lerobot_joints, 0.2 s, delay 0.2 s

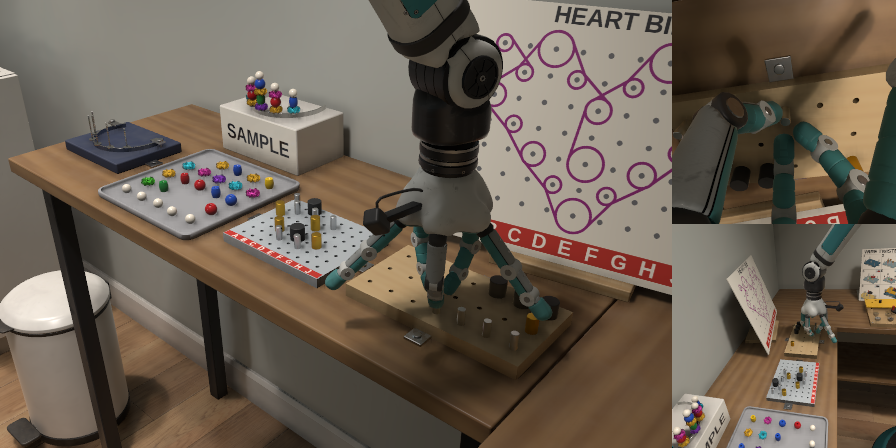R joints 18 52 92 0 36 -46, 604 -181 852, 0 0 -100, 89 46 0, 16, tips 0 -16 146, 112 -37 130, 9 13 147, -10 13 146, -112 -37 130. Torso joints 756. Base. Camera 53 -538 1280, 64 60 -47, 68 -73 -1
{"j1.pos": 18.4, "j2.pos": 52.2, "j3.pos": 91.7, "j4.pos": -0.1, "j5.pos": 36.1, "j6.pos": -46.0, "grip.pos": 10, "thumb_x.pos": 0.0, "thumb_y.pos": -16.1, "thumb_z.pos": 146.3, "index_x.pos": 112.4, "index_y.pos": -36.7, "index_z.pos": 129.6, "middle_x.pos": 9.2, "middle_y.pos": 13.2, "middle_z.pos": 146.8, "ring_x.pos": -9.6, "ring_y.pos": 13.1, "ring_z.pos": 146.4, "little_x.pos": -111.9, "little_y.pos": -36.6, "little_z.pos": 130.0, "t1.pos": 755.5, "forward.pos": 0.0, "left.pos": 0.0, "turn_left.pos": 0.0}

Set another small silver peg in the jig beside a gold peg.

{"j1.pos": 18.3, "j2.pos": 53.7, "j3.pos": 91.0, "j4.pos": 0.0, "j5.pos": 35.3, "j6.pos": -46.0, "grip.pos": 10, "thumb_x.pos": 0.0, "thumb_y.pos": -16.0, "thumb_z.pos": 146.3, "index_x.pos": 111.6, "index_y.pos": -36.3, "index_z.pos": 130.2, "middle_x.pos": 9.2, "middle_y.pos": 13.4, "middle_z.pos": 146.8, "ring_x.pos": -9.9, "ring_y.pos": 12.9, "ring_z.pos": 146.4, "little_x.pos": -113.2, "little_y.pos": -36.7, "little_z.pos": 128.7, "t1.pos": 755.6, "forward.pos": 0.0, "left.pos": 0.0, "turn_left.pos": 0.0}
